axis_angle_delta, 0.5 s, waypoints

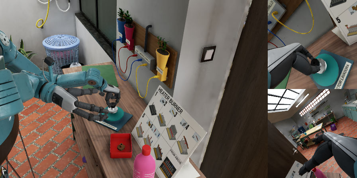R 507 -108 449, 92 31 -25, 31 -95 -3, 96, tips 15 -12 123, 21 106 124, 4 106 125. L 542 345 105, 0 0 -100, -83 -55 0, 15, tips 18 -25 124, 15 -65 125, 6 -45 63. Base. Camera 559 -697 877, 7 84 -54, 100 -6 5

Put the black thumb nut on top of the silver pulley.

right position: 0.0 0.1 0.0; rotation: 0.36 -0.58 -0.73 0.2
left position: 0.1 -0.1 -0.1; rotation: 0.00 0.00 -1.00 57.2; gripper: 0.0; thumb: -0.1 -2.1 -0.6; index: 0.4 1.9 -0.6; middle: 0.0 0.1 0.0
base: 0.0 0.0 0.0
